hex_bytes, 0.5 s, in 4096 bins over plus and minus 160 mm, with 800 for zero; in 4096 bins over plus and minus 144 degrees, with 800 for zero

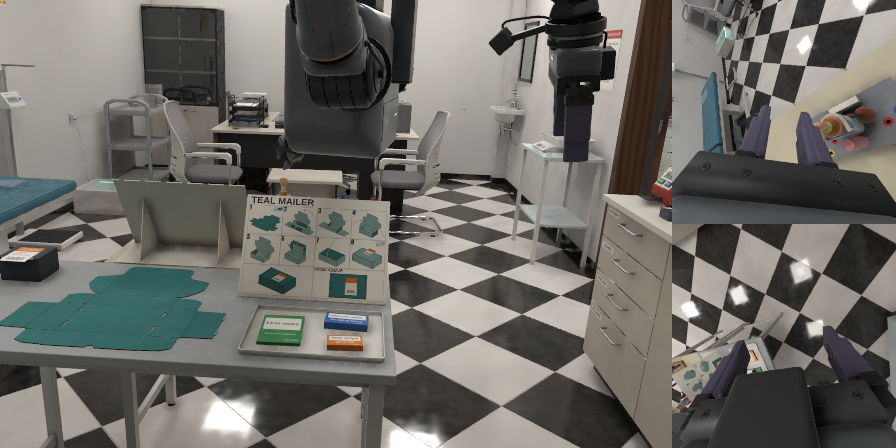R 314 100 776, 16 97 16, -20 19 -96, 94. L -171 386 2073, -28 59 75, 51 76 -41, 34. Base. Camera 681, 1 28 96, 100 -4 0

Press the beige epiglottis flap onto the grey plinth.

80080080080080080000083B7897B47F9731622ABF800800800
